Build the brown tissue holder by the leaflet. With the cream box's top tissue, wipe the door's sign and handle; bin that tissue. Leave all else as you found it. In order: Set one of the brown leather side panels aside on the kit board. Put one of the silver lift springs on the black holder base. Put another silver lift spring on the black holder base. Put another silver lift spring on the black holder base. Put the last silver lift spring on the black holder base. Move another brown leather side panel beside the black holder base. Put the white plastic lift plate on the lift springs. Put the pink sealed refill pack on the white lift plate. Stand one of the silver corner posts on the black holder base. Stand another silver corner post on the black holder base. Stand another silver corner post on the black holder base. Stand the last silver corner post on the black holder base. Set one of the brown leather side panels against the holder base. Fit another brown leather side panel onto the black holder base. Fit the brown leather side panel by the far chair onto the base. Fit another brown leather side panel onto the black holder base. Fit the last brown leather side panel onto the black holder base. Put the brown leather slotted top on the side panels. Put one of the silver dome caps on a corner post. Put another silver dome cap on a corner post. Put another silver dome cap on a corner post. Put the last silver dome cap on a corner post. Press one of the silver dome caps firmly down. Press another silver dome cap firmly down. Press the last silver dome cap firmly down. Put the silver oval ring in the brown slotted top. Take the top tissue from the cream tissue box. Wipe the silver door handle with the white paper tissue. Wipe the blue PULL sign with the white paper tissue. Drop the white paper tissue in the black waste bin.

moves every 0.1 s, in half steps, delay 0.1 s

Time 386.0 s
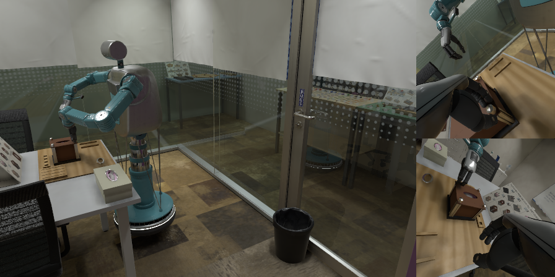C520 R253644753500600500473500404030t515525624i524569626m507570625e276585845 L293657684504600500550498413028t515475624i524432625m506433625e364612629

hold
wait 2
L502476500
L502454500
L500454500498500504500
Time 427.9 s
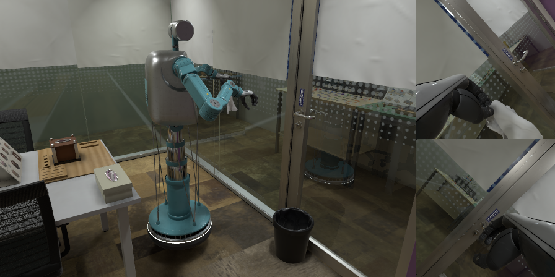C520 R567610695537590521578457546030t515525624i524569626m507570625e506593606 L541600792542591500409542499000t515458623i521446625m504448625e447579843

hold
hold
hold
hold
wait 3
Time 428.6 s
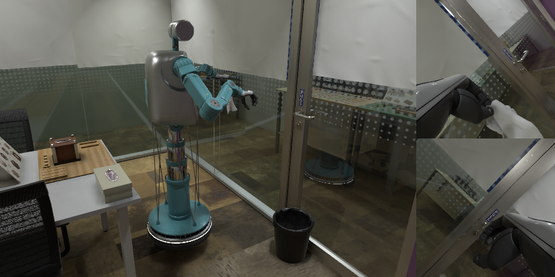C520 R567610695537590521578457546030t515525624i524569626m507570625e506593606 L541600792542591500409542499000t515458623i521446625m504448625e447579843

hold
hold
hold
hold
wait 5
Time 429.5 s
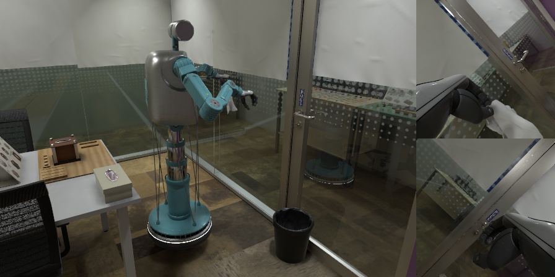C520 R567610695537590521578457546030t515525624i524569626m507570625e506593606 L541600792542591500409542499000t515458623i521446625m504448625e447579843

hold
hold
hold
hold
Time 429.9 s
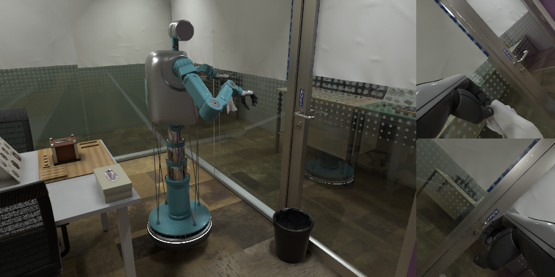C520 R567610695537590521578457546030t515525624i524569626m507570625e506593606 L541600792542591500409542499000t515458623i521446625m504448625e447579843

hold
hold
hold
hold
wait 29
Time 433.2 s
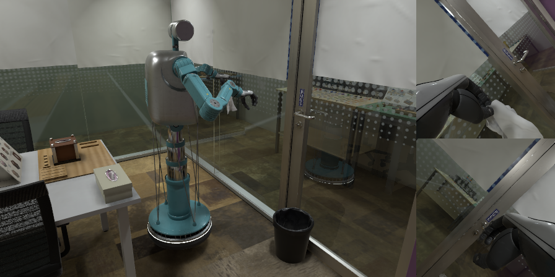C520 R567610695537590521578457546030t515525624i524569626m507570625e506593606 L541600792542591500409542499000t515458623i521446625m504448625e447579843

hold
hold
hold
hold
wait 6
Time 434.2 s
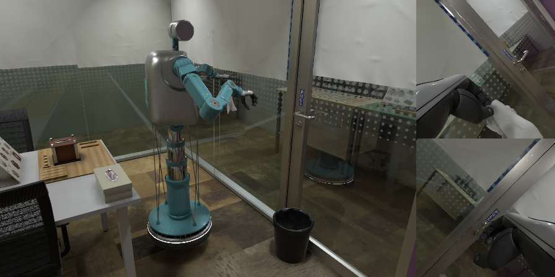C520 R567610695537590521578457546030t515525624i524569626m507570625e506593606 L541600792542591500409542499000t515458623i521446625m504448625e447579843

hold
hold
hold
hold
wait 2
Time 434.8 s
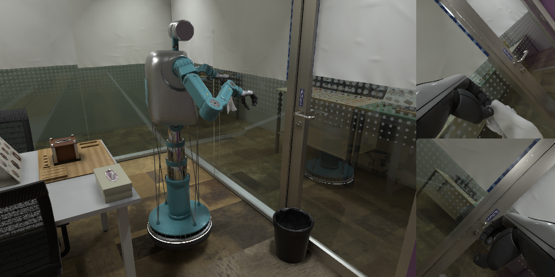C520 R567610695537590521578457546030t515525624i524569626m507570625e506593606 L541600792542591500409542499000t515458623i521446625m504448625e447579843

hold
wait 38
B500499500
B502494502
B505486505
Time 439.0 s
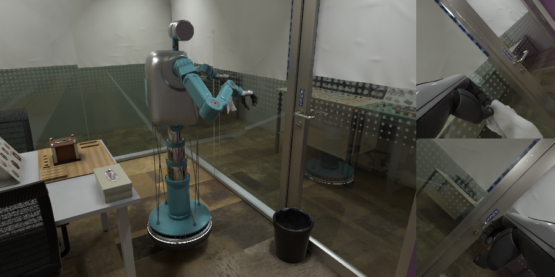C520 R568610695537590521578457546030t515525624i524569626m507570625e506593606 L541600792542591500409542498000t515458623i521446625m504448625e447579842

B508477507
B511470509
B513463512
B516457514
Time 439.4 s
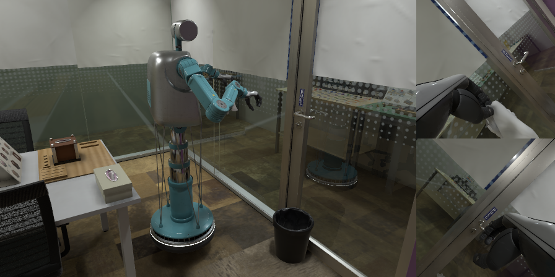C520 R575610688536590522577457548030t515525624i524569626m507570625e513593599 L546600785542591501409542496000t515458623i521446625m504448625e450579835

B518452516
B519447517
B521443518
B523440519
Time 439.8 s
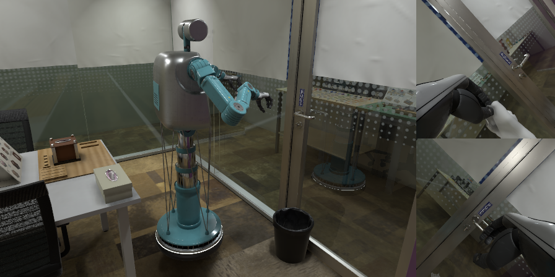C520 R590610676535591524574458552030t515525624i524569626m507570625e532593585 L556600771542591503410542492000t515458623i521446625m504448625e457579817

B524437521
B524435521
B524435521
B524436521
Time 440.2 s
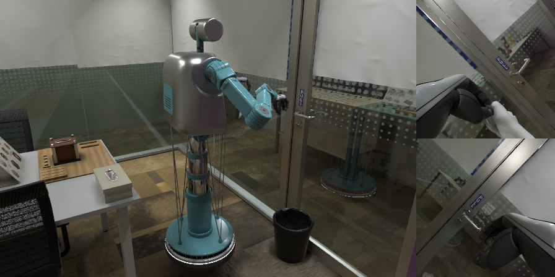C520 R610610661534591526571458556030t515525624i524569626m507570625e558593567 L570600753542591506410542486000t515458623i521446625m504448625e468579793

B523437521
B522439520
B522442519
B520446518
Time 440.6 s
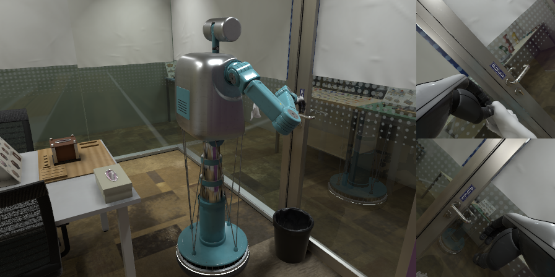C520 R633610646532590529567457561030t515525624i524569626m507570625e591593546 L587600735541591509412542480000t515458623i521446625m504448625e484579765

B518451516
B516456514
B514462512
B511469510
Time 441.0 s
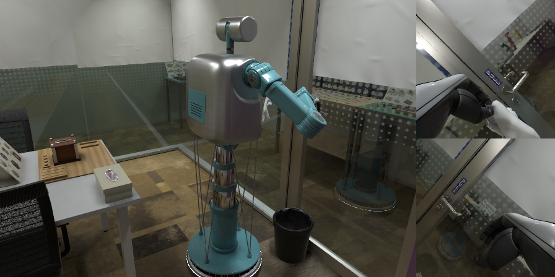C520 R648610637530591530564457564030t515525624i524569626m507570625e611593536 L598600724541591511413542476000t515458623i521446625m504448625e494579750

B508476508
B506484505
B503492503
hold
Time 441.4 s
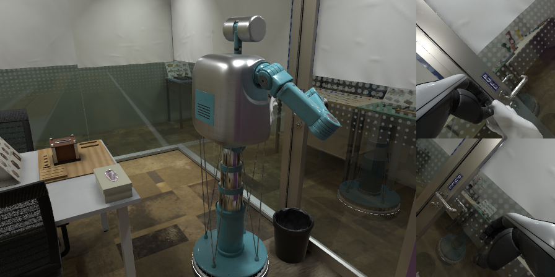C520 R654610634530590531563457565030t515525624i524569626m507570625e618593532 L603600720540591512413542474000t515458623i521446625m504448625e498579745

hold
hold
hold
hold
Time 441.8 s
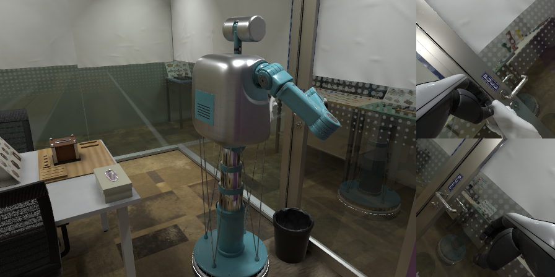C520 R654610635530590530563457565030t515525624i524569626m507570625e618593532 L602600721540591512413542474000t515458623i521446625m504448625e498579744

hold
hold
hold
hold
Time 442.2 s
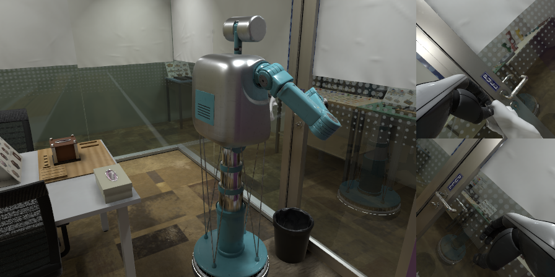C520 R654610635530590530563457565030t515525624i524569626m507570625e618593532 L602600721540591512413542474000t515458623i521446625m504448625e498579744

hold
hold
hold
hold
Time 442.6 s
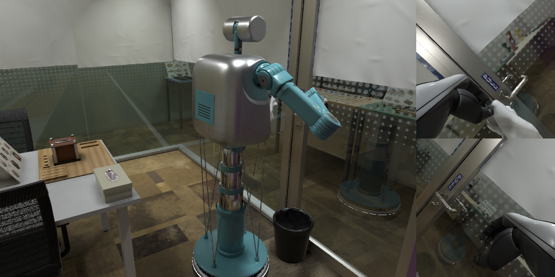C520 R654610635530590530563457565030t515525624i524569626m507570625e618593532 L602600721540591512413542474000t515458623i521446625m504448625e498579744

hold
hold
hold
hold
hold
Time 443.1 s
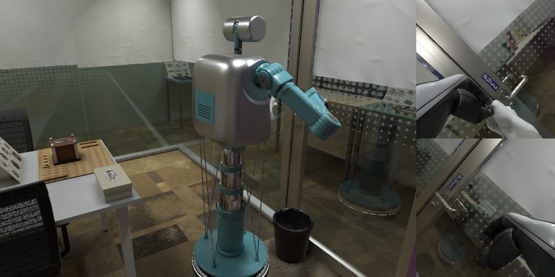C520 R654610635530590530563457565030t515525624i524569626m507570625e618593532 L602600721540591512413542474000t515458623i521446625m504448625e498579744

hold
hold
hold
hold
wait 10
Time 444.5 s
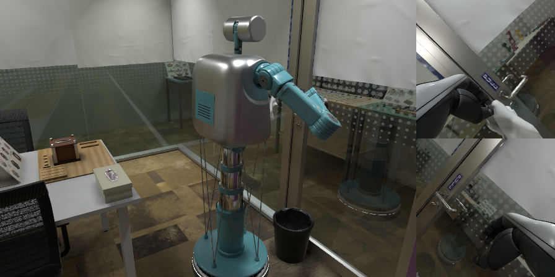C520 R654610635530590530563457565030t515525624i524569626m507570625e618593532 L602600721540591512413542474000t515458623i521446625m504448625e498579744

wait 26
R497514510508490496500 L510498497514508499500
R493528520515478489500 L520498497530516498500
R491540527521470485500 L530496494544522496500
R490544529523466485500 L532498494550526495500
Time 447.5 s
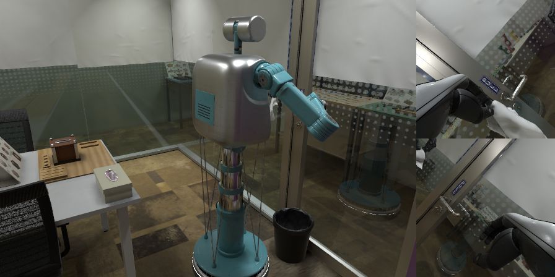C520 R653614638531586540553450568030t515524624i524569626m507570625e616593531 L605600721542588521412546487000t515458623i521446625m504448625e500580744

R489540527521468487500 L534498494552528495500
R491532523517474489500 L534498496554528497500t501496499
R495518512510486493500 L536498496554528497500t501497499
R498506504 L536500496554528495500t501495499i500504499
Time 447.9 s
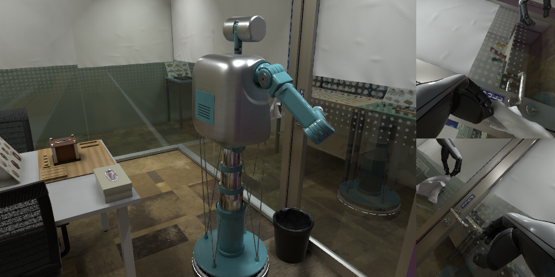C520 R651622644528577558533436569030t515524624i524569626m507570625e611596529 L614598720553571546415545528000t515458623i521446625m504448625e506582744

L534500496554528495500t501494498i500505498m500501499
L532500496554528497500t501493497i500506498
L534498496554530497500t501494498i500505498
L534500498552530495500t501493497i500506498m500502499
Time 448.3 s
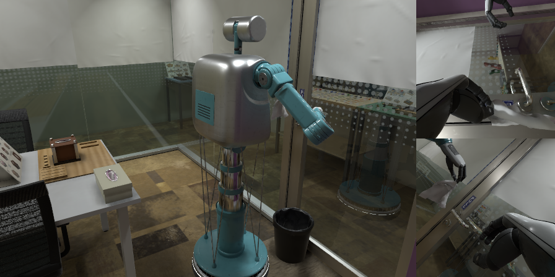C520 R651622644528577558533436569030t515524624i524569626m507570625e611597529 L622597720566548558426529560000t515458623i521446625m504448624e510582744

L534500500552528495500t501492497i499507498
L532500500554528497500t501490496
L534500500554528497500t501492498
L534500502554528495500t501493498i500505498
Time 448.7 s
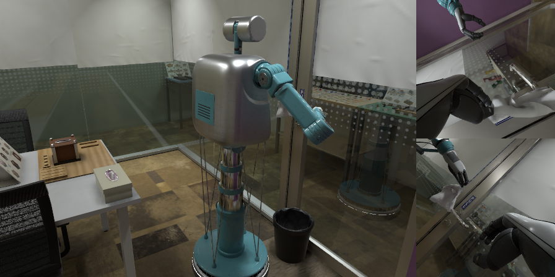C520 R651621644528577558533436569030t515524624i524569626m507570625e611597529 L629596720579523557441502581000t515458623i521446625m504449624e514579745

L534500502552528495500t501494498
L534500502552528497500t501495498i500504498m501500500
L534498504552528497500t501497499i499503499
L532498504550528497500
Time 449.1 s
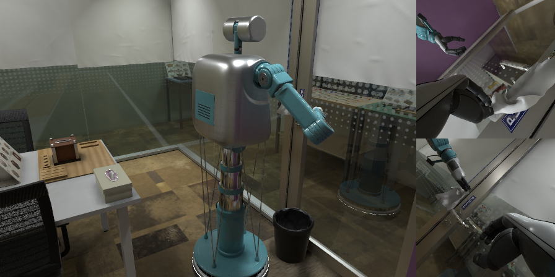C520 R651621644528577558533436569030t515524624i524569626m507570625e611597529 L636595720589503546456475586000t515457623i521446625m504449624e518575746

L526498505544524498500
L520498503534518498500
L512500501518510499500
hold
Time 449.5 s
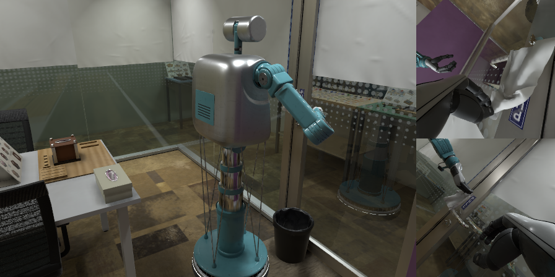C520 R651622644528577558533436569030t515524624i524569626m507570625e611596529 L642595720595489530469450581000t515458623i521446625m505448624e524568748

hold
Lm499501500
hold
hold
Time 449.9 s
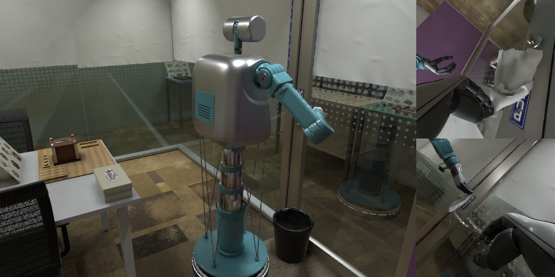C520 R651622644528577558533436569030t515524624i524569626m507570625e611596529 L642595720595490529469450581000t515458624i521446625m504448624e524568748

hold
L515496521
L530492540500498500500
L537488546
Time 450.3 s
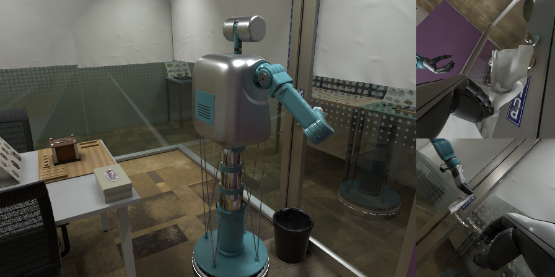C520 R651621644528577558533436569030t515524624i524569626m507570625e611596529 L644594723595490530469450581000t515458624i521446625m504448624e524567748

L534486542
L528486535
L521486523
L513490513
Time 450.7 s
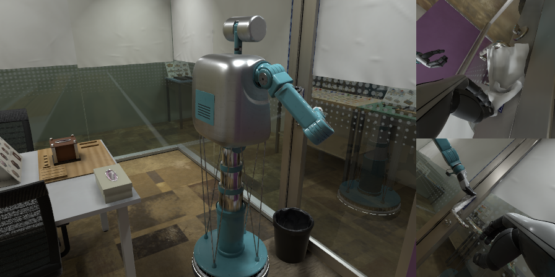C520 R651621644528577558533436569030t515524624i524569626m507570625e611596529 L651591731595490530469451581000t515458624i521446625m504448624e529564747

hold
hold
Lt501495499i500504499
Lt501496499
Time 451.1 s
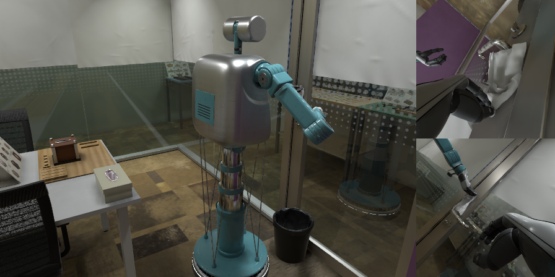C520 R651621644528577558533436569030t515524624i524569626m507570625e611596529 L652590732595490530469450581000t515458624i521446625m504448624e530563747

L502500502
L504500504
Lt501495498
Lt501494498i500505498m501502500
Lt501492497i500506497m501502499
Lt501491497i500507497
Lt501490496i499508497m500503498
L504506504t501489496
